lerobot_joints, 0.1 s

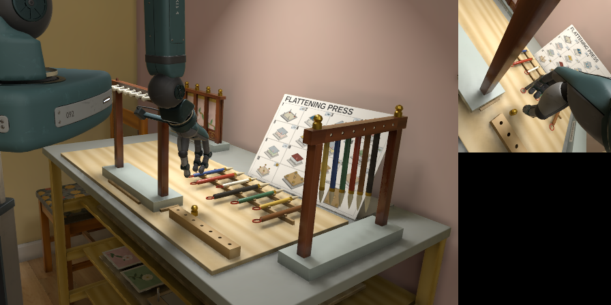R joints -62 47 131 -35 0, 256 396 130, 1 1 -100, 47 88 1, 27, tips 15 26 124, 24 68 125, 6 68 125. Torso joints 782. Base. Camera 424 -589 462, -8 96 -28, 99 10 5
{"j1.pos": -61.8, "j2.pos": 47.0, "j3.pos": 130.6, "j4.pos": -35.2, "j5.pos": -0.2, "grip.pos": 28, "thumb_x.pos": 15.3, "thumb_y.pos": 25.8, "thumb_z.pos": 124.5, "index_x.pos": 23.9, "index_y.pos": 67.5, "index_z.pos": 125.1, "middle_x.pos": 6.0, "middle_y.pos": 67.7, "middle_z.pos": 124.9, "t1.pos": 782.2, "forward.pos": 0.0, "left.pos": 0.0, "turn_left.pos": 0.0}

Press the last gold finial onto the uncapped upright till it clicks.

{"j1.pos": -60.7, "j2.pos": 55.5, "j3.pos": 126.4, "j4.pos": -39.1, "j5.pos": -0.2, "grip.pos": 28, "thumb_x.pos": 15.9, "thumb_y.pos": 25.6, "thumb_z.pos": 124.4, "index_x.pos": 23.9, "index_y.pos": 67.5, "index_z.pos": 125.1, "middle_x.pos": 6.0, "middle_y.pos": 67.6, "middle_z.pos": 124.9, "t1.pos": 782.3, "forward.pos": 0.0, "left.pos": 0.0, "turn_left.pos": 0.0}
